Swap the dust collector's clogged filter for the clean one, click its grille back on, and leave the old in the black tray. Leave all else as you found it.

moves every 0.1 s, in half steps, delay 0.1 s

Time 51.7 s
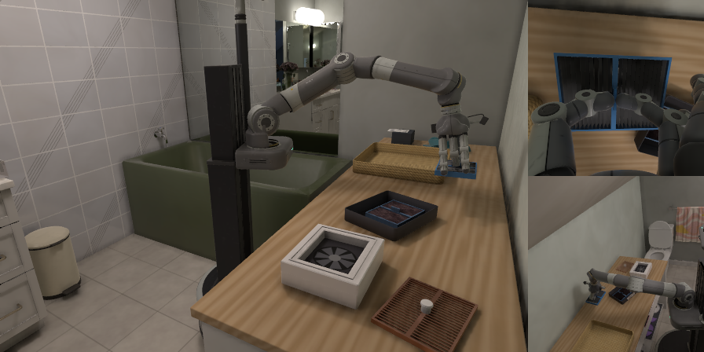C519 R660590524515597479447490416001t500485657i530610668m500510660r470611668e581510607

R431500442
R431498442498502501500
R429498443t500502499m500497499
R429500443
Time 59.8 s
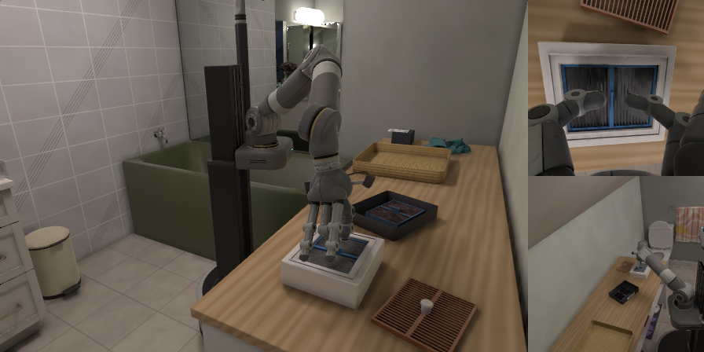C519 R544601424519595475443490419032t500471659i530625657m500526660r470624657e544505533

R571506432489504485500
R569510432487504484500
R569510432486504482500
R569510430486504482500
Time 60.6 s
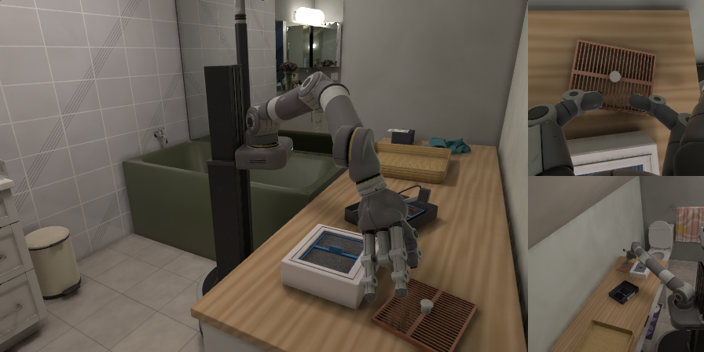C519 R573604395537584461436492423034t500470658i530625657m500527660r470624657e542527519

R524534475492502490500
R511530489
R501518497
hold
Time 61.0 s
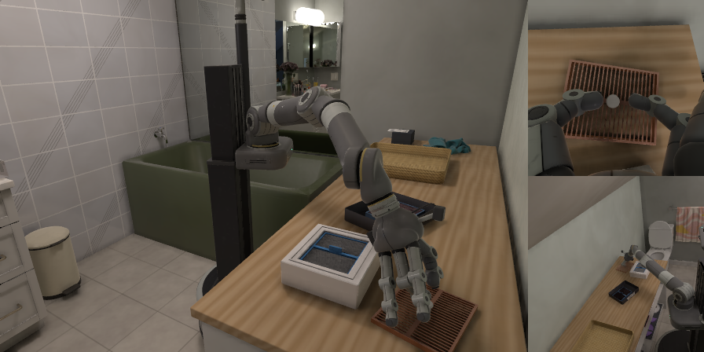C519 R579612388541580456435492425034t500470658i530625657m500527660r470624657e540536515

hold
hold
R500514500
R500526500500502500500
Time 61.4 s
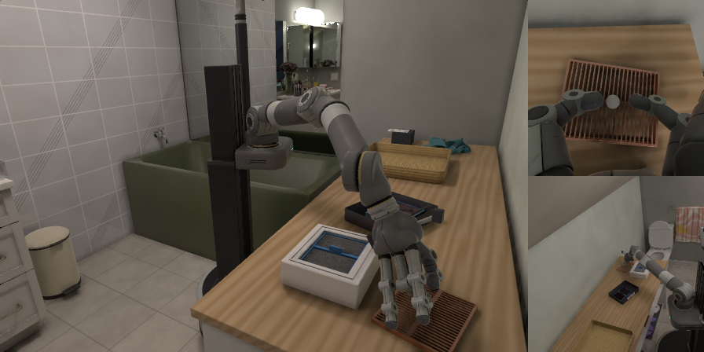C519 R579612388542579455435492425034t500470658i530625657m500527660r470624657e540536515

R500534500
R500534500e506520500
R500528500
R500520500
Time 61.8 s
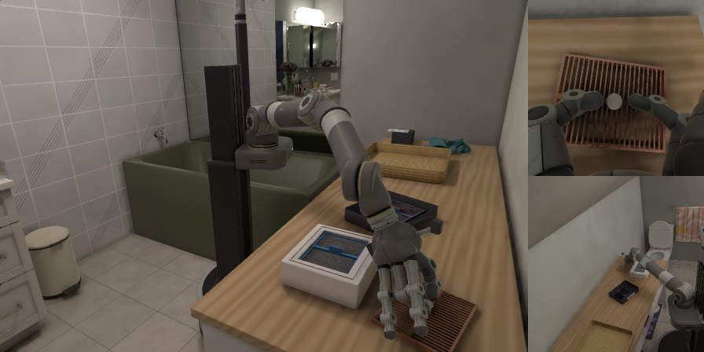C519 R579619388541579455434492425034t500470658i530625657m500527660r470624657e541539515

hold
R500502500
Rt500505501m500495500
R500502500
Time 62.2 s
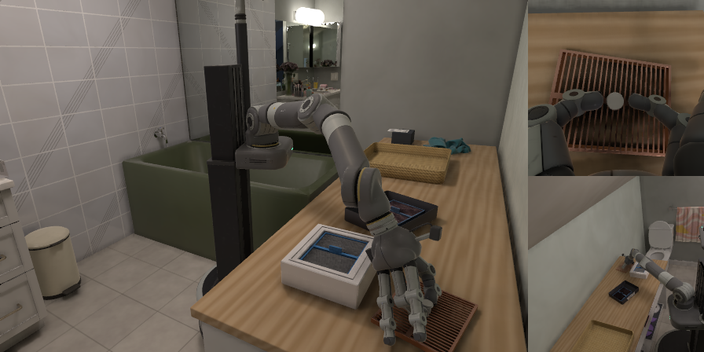C519 R579621388541579455434492425034t500471657i530625657m500527660r470624657e541540514

Rm500495500
Rt500504500m500495500
Rm500495500
Rt500503500m500495500
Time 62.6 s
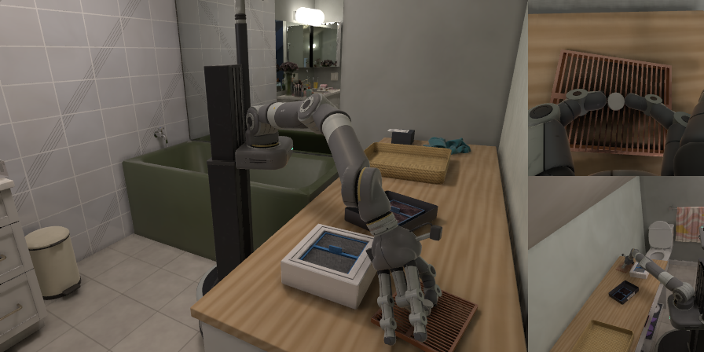C519 R579621389541579455434492425023t500475658i530625657m500521660r470624657e541540514

Rt500503500m500500499
Rt500500499m500498498
Rt500501499i500497503m500496498r500496503
Ri500494505m500495498r500493506
Ri500493506r500493506
Ri500494505r500492506
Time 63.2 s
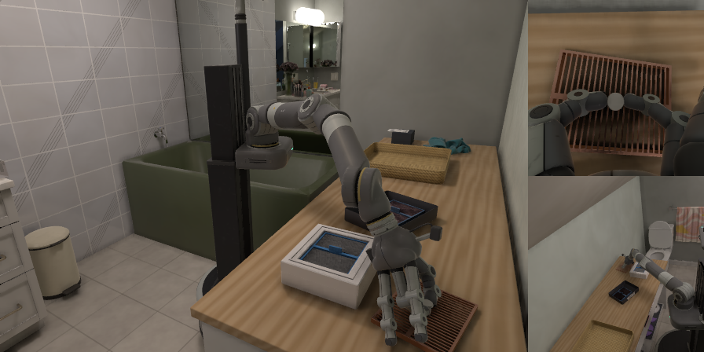C519 R579621388541579455434492425020t500476658i530620661m500519660r470620661e541541514

Ri500494504r500494505
Ri500496503r500495504
Ri500497502m500496499r500496503
Ri500495503r500501499
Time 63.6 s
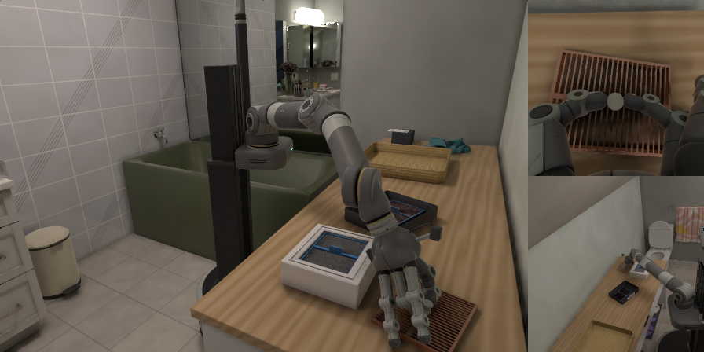C519 R579621388541579455434492425020t500476658i530614666m500519660r470613667e541541514

R500494500
R500486500r500500499
R500470500497498499500i500498501m500497499r500498501
R499454503i500499500r500497502
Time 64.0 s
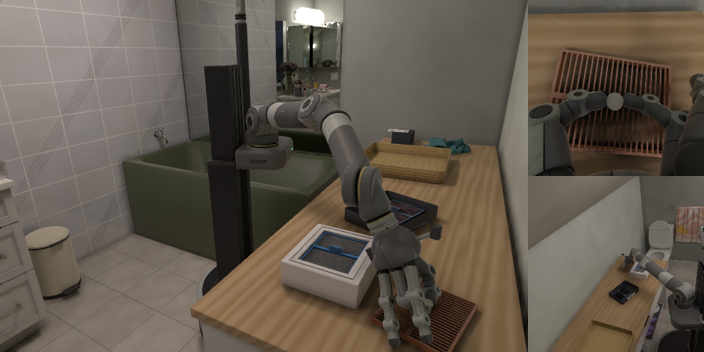C519 R579620388541579455434492425020t500476658i530609669m500519660r470613666e541540514

R493436509500494500500i500501500r500497502
R484424518498492501500i500502499r500498501
R464426532497490499500
R449438549497488499500
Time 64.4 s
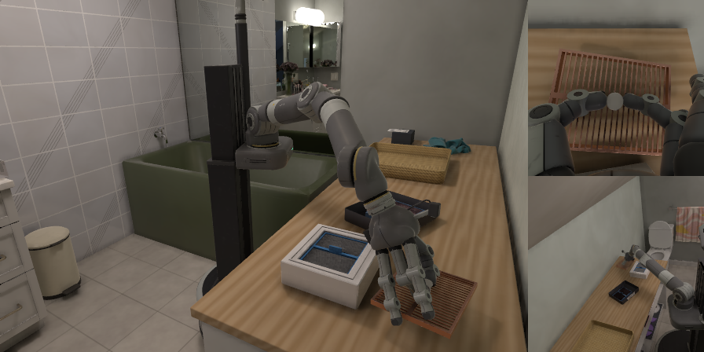C519 R576605391544578455438490422020t500476658i530610668m500519660r470609668e540524519

R437460561498490501500
R431478570500490500500t500503499i500499500m500496498r500499501e481420538
R428488573500490500500i500498501
R426492572500490500500r500498501
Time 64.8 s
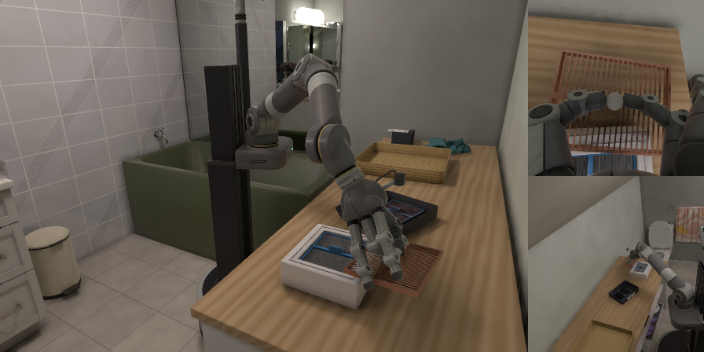C519 R564597403547577456443489419020t500476658i530609668m500519660r470609668e537509525

R426494572500490500500i500499501r500498501
R430498570502492499500
R437506561503492501500
R447514550501492502500
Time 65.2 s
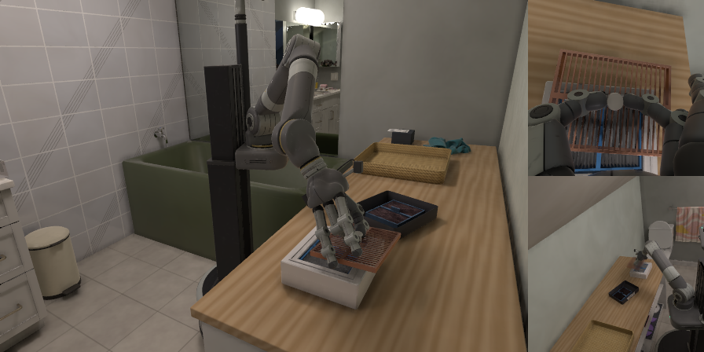C519 R549596419550576458448488415020t500476658i530608669m500519660r470607670e529495533

R465524532500494500500
R485526515
R493518505
hold
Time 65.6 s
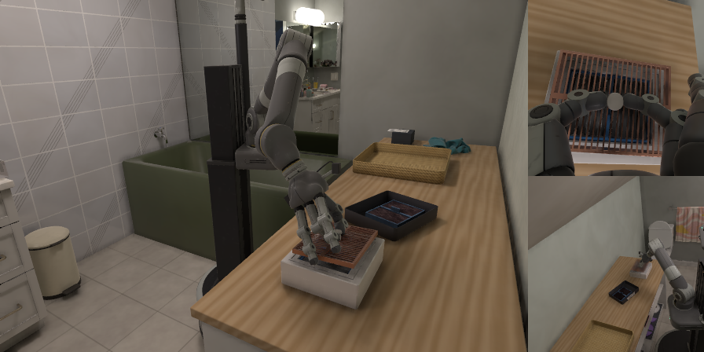C519 R541600427552575460452487413020t500476658i530608670m500519660r470607670e524492534

hold
hold
R502504499502498504500
R502506499502498506500
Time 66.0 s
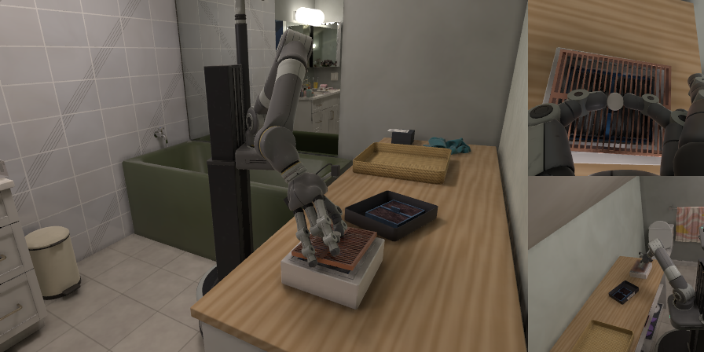C519 R541601427552576460452488413020t500476658i530608670m500519660r470607670e524492533

R501506502
R499504503
R498502505
R498500505
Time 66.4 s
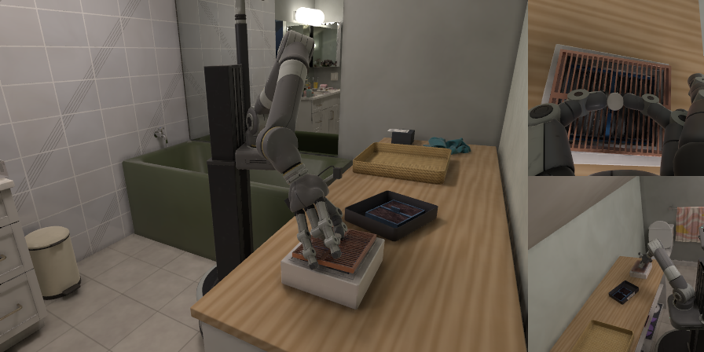C519 R541603427550577462453487413020t500476658i530608670m500519660r470607670e525493533

R500500504502500499500
R499502503503500501500
R498504501505500502500
R500504500505500502500
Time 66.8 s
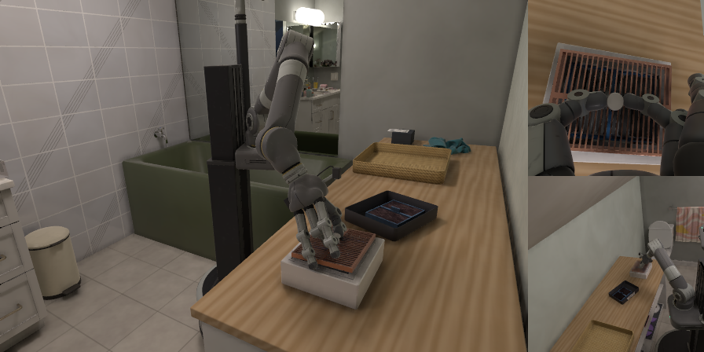C519 R541603428550578463453488413020t500476658i530608670m500519660r470607670e525493533

R501506497505500502500
R501504497505500502500
hold
hold
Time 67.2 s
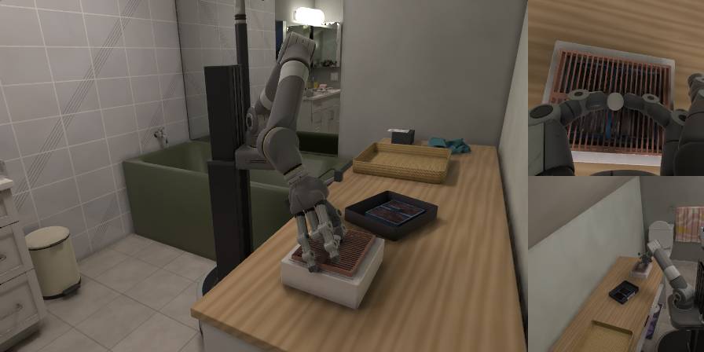C519 R541604428549580466453491412020t500476658i530608670m500519660r470607670e526495532

R500506500
R500512500
R500516500
R500522500
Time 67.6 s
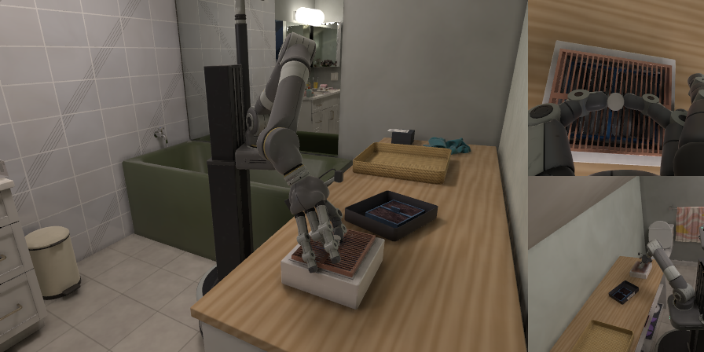C519 R541604428549580466453492412019t500477657i530608670m500519660r470607670e526495532

R500526500
R497528499
R497528499
R497526499
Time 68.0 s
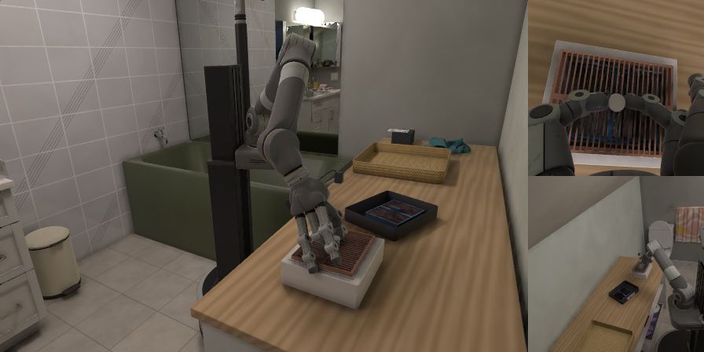C519 R541605428549580466453492412019t500478655i530608670m500519660r470609668e526495531

R497518499
R497510499
R497504499
R497500499
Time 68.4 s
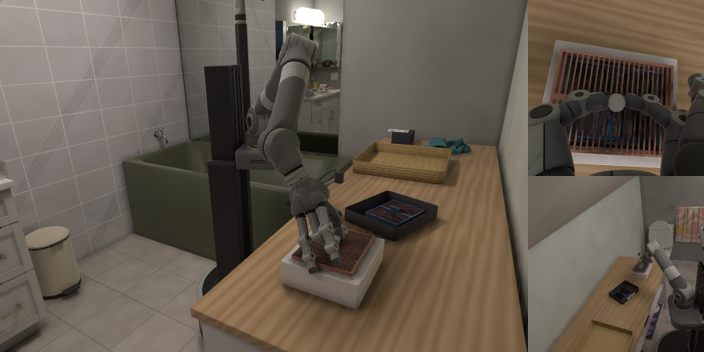C519 R541605428549580466453492412019t500478656i530608670m500519660r470609669e526495532

R497496499
R497494499
hold
R500496500
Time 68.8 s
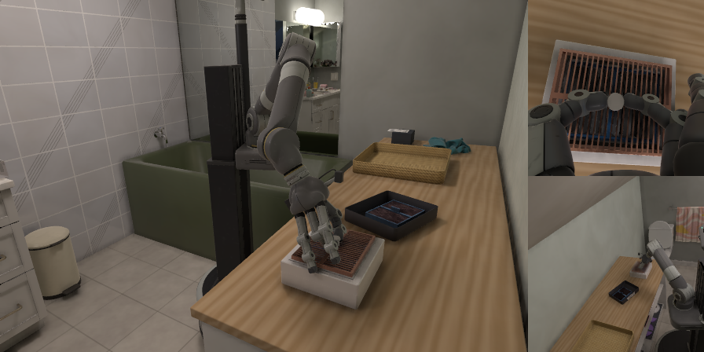C519 R541605428549580466453492412020t500477657i530608670m500519661r470608669e526495532

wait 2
Rt500501499m500498499
Rt500500499m500499500
Rt500498500m500502500
Rt500497500m500503500
Rt500496500m500504499
Rt500494500i500505497m500507499r500505497
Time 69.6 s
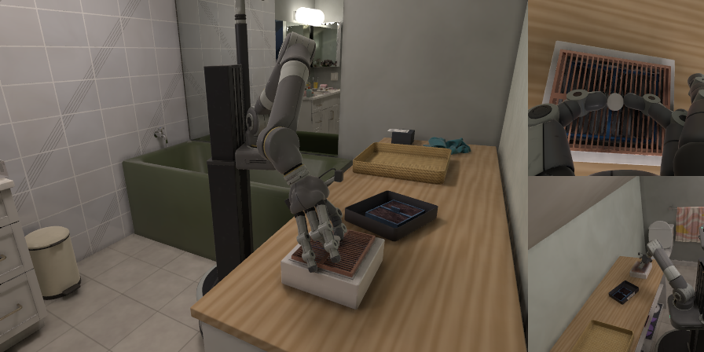C519 R541604428549580466453491412024t500474658i530608670m500521661r470607670e526494532

Rt500496500i500511493r500511493
Ri500513491r500513491
Ri500510492r500510492
Ri500506495r500507494
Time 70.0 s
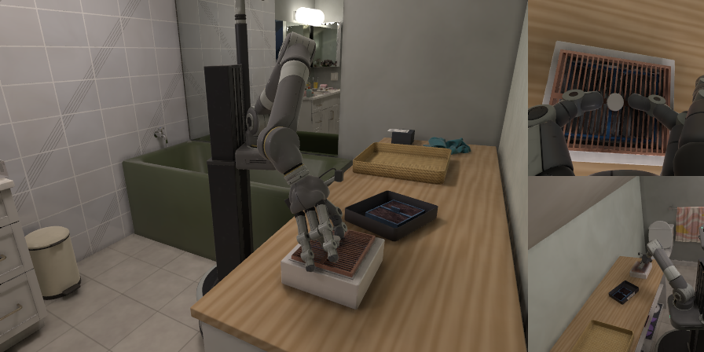C519 R541604428549580466453491412034t500470657i530618663m500527660r470617663e526495532

R500492500t500500501i500505496
R500476500
R497460508t500493502m500508502
R495448519t500490508m500516514r500501499
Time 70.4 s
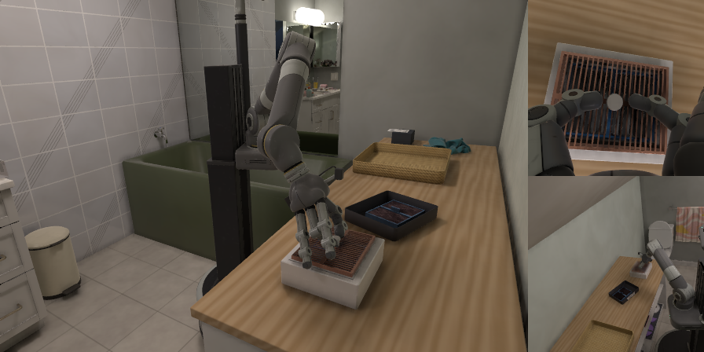C519 R541602428549580466453491412035t500470658i530623658m500528660r470624658e526494533

R491440536t500484516m500511514
R486438556m500508510
R482436566m500504505
R481436569t500496504
